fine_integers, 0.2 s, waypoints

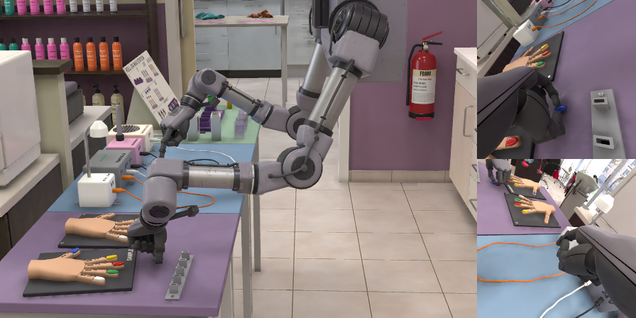R 502 -182 120, 1 12 -99, 79 60 8, 0, tips 27 83 88, 26 110 121, 5 40 64, -11 38 59, -27 36 55. L 532 314 4, 0 -1 -100, -42 91 -1, 1, tips 15 -34 108, 22 -57 110, 5 -43 74, -11 -40 66, -27 -38 59. Base. Camera 346 1871 739, -1 -95 -30, -100 2 -2
50239,-18207,11964,-13683,-27783,-1719,0,2687,8345,8771,2646,11010,12109,500,3997,6375,-1122,3753,5914,-2681,3606,5474,53199,31386,381,-6762,30661,-187,138,1545,-3373,10841,2174,-5675,10981,500,-4347,7383,-1131,-4011,6575,-2704,-3757,5909,0,0,0

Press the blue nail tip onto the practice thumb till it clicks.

50235,-18206,11964,-13683,-27783,-1718,0,2677,8364,8742,2660,11057,12132,500,3974,6443,-1146,3753,5904,-2652,3614,5465,53196,31390,375,-6762,30662,-185,52,1545,-3373,10741,2207,-5512,10941,500,-4341,7384,-1135,-4010,6585,-2710,-3756,5917,6,-12,-4
